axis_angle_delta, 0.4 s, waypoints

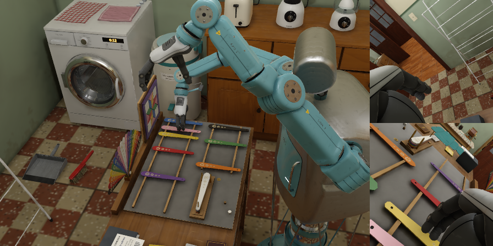R 455 -461 57, 0 5 -100, 36 93 4, 28, tips 15 25 124, 24 68 125, 7 68 125. L 534 51 636, 1 0 -100, -100 0 -1, 96, tips 15 12 123, 21 -106 124, 4 -106 125. Base. Camera 574 944 1225, -7 -77 -63, -99 12 -4

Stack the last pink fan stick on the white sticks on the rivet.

right position: 0.1 -1.5 -1.6; rotation: -0.26 0.07 0.96 2.2; gripper: 2.8; thumb: 0.0 0.1 0.0; index: 0.0 -0.1 0.0; middle: 0.0 0.0 0.0
left position: 0.0 0.0 0.0
base: 0.0 0.0 0.0
